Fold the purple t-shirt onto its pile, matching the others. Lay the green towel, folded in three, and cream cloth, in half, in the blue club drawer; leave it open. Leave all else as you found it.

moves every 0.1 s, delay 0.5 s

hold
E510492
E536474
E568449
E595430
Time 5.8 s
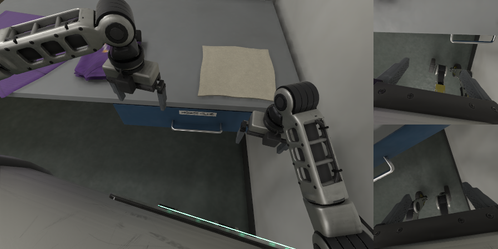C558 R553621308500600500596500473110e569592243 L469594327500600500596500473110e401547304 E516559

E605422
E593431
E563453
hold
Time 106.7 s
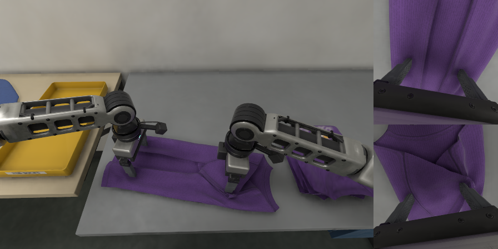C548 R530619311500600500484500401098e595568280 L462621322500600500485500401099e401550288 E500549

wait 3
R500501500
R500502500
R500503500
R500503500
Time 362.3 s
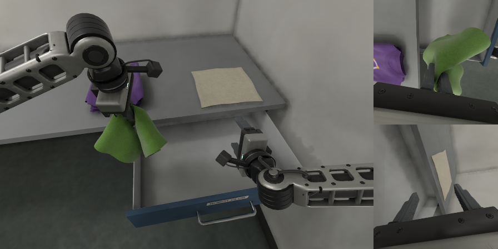C548 R536602336490536593500407536077e609556275 L463581332500597524501524403008e400546289 E500549

hold
hold
hold
hold
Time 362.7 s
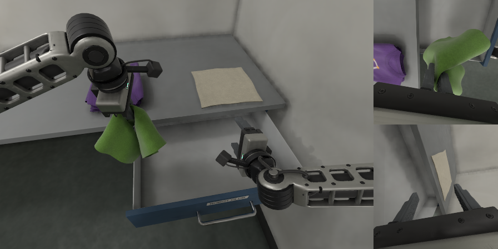C548 R536602336490536593500407536077e609556275 L463581332500597524501524403008e400546289 E500549

hold
hold
hold
hold
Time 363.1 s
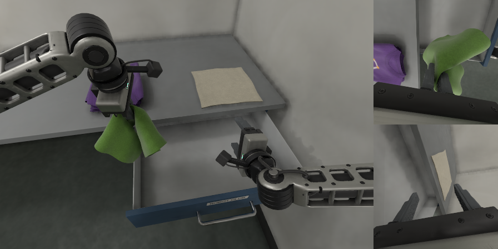C548 R536602336490536593500407536077e609556275 L463581332500597524501524403008e400546289 E500549

hold
hold
hold
hold
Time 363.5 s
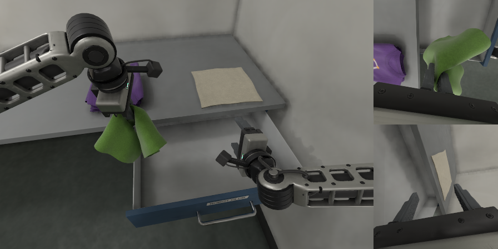C548 R536602336490536593500407536077e609556275 L463581332500597524501524403008e400546289 E500549

hold
hold
hold
hold
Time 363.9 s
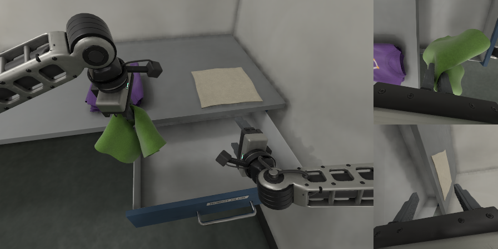C548 R536602336490536593500407536077e609556275 L463581332500597524501524403008e400546289 E500549

hold
hold
Re502504495
Re502512487
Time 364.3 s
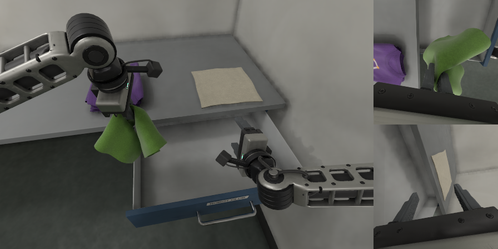C548 R536602336490536593500407536077e609556275 L463581332500597524501524403008e400546289 E500549

Re502518482
Re501519480
Re500519479
Re499519479
Re497519479
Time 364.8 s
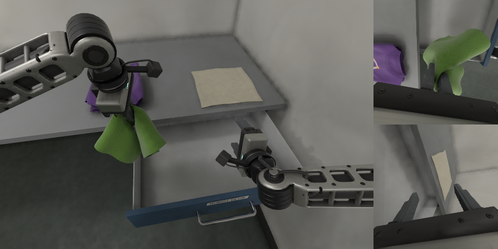C548 R536602336490536593500407536077e609557274 L463581332500597524501524403008e400546289 E500549

Re496519479
Re494518478
Re493519478
Re491519477
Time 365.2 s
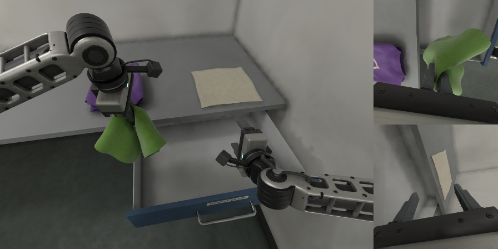C548 R536602336490536593500407536077e610565266 L463581332500597524501524403008e400546289 E500549

R499500500e489519477
Re487518477
Re489515481
R501500500
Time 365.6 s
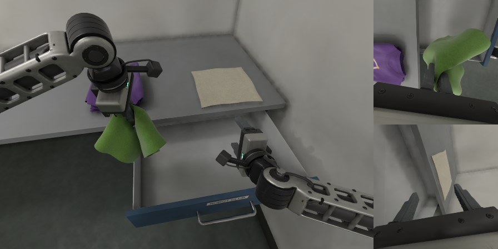C548 R536602336490536593500407536077e608573257 L463581332500597524501524403008e400546289 E500549

hold
hold
L501499502
L508497510501499500500
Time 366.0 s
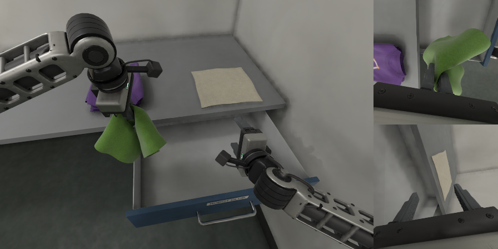C548 R536602336490536593500407536077e602582245 L463581332500597524501524403008e400546289 E500549

L516495518502497500500
L520494523502496501500
L520494524503496501500
L519494523503496500500
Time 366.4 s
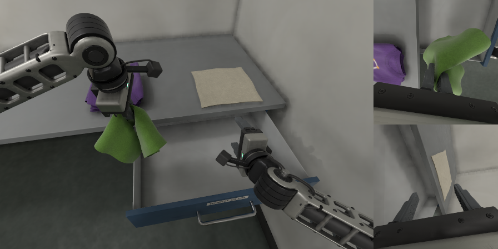C548 R536602336490536593500407536077e602583245 L463581332500597524501524403008e400546289 E500549

L519494523503496500500
L519494523503496500500
L520493523503496500500
L519493523504496500500
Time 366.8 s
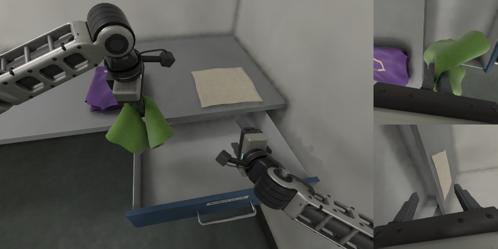C548 R536602336490536593500407536077e602583245 L470579340498597526505526404008e407545294 E500549

L519494524504496500500
L519494524503496500500
L519494523503496500500
L516496524504497501500
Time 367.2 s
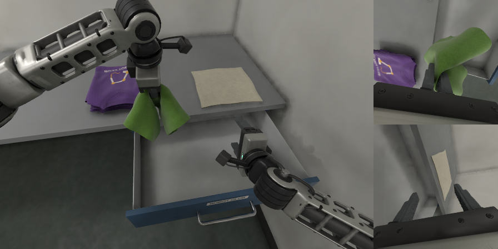C548 R536602336490536593500407536077e602583245 L478576350496596529511529405008e418543300 E500549

L512499525505499501500
L510501525506500501500
L510502525506500501500
L510501526506500501500
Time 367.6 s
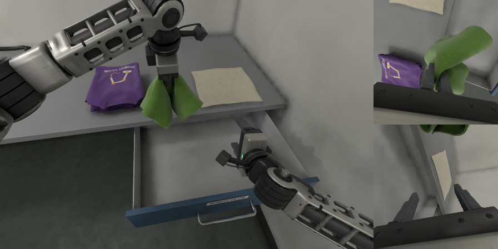C548 R536602336490536593500407536077e602583245 L487574362494594533517534407008e432539305 E500549

L510500526506500500500
L511501525506500500500
L510503523507500501500
L507510513509500502500
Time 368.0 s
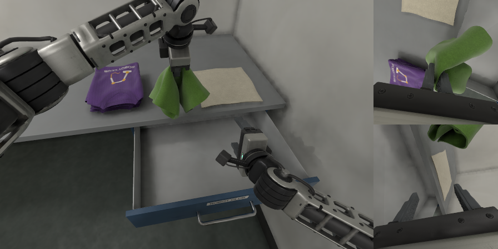C548 R536602336490536593500407536077e602583245 L492574373492592539517540410008e442537306 E500549

L503517502510500502500
L500522495511500502500
L500522494512500502500e484517498
L501523494512500502500e487516497
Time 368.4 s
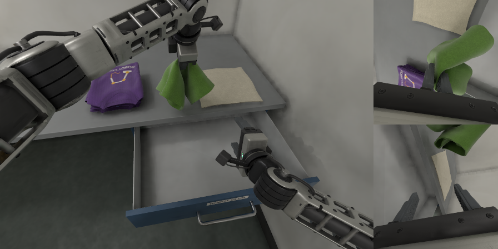C548 R536602336490536593500407536077e602583245 L497575383491588546517547413008e452535306 E500549

L501522494511500502500e491515497
L501521493512500502500
L501520493513500502500
L502520493513500502500
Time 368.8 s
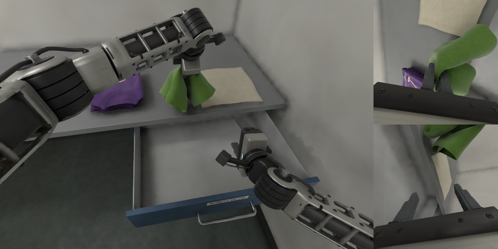C548 R536602336490536593500407536077e602583245 L498583383488579560515561422008e447541306 E500549

L502520493513500503500
L502520492514500503500
L502519492514500503500
L502517493512500502500
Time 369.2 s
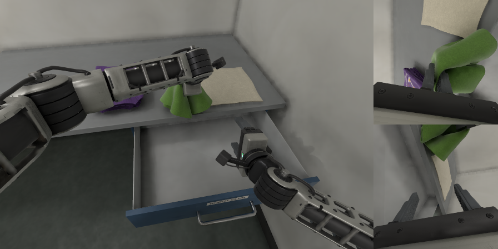C548 R536602336490536593500407536077e602583245 L498592380486567573513574434008e444548304 E500549

L501516493511500502500
L501516493510500502500
L501516494510500502500
L501515494510500502500
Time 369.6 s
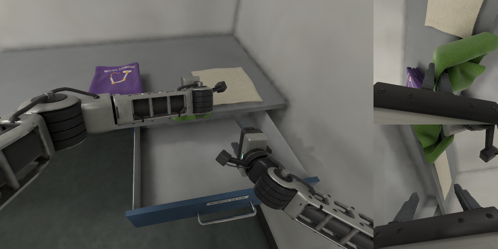C548 R536602336490536593500407536077e602583245 L499600377483553583510585448008e444554302 E500549

L501515493510500502500
L501515492509500502500
L502516492508500502500
L501516493508500501500
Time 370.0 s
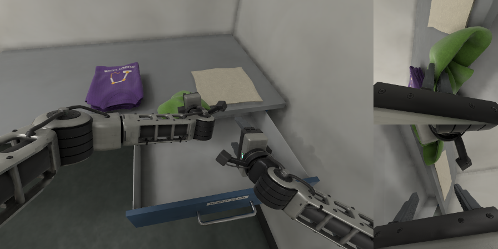C548 R536602336490536593500407536077e602583245 L499607374482539590507592462008e446560299 E500549

L501515493508500501500
L500512495
hold
hold
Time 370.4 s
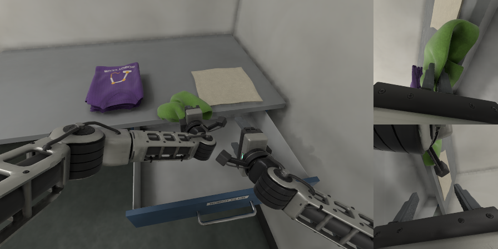C548 R536602336490536593500407536077e602583245 L500614371481526595505597475008e450566295 E500549

hold
hold
hold
R503498499501503505497 L497499504495500500500e495492506
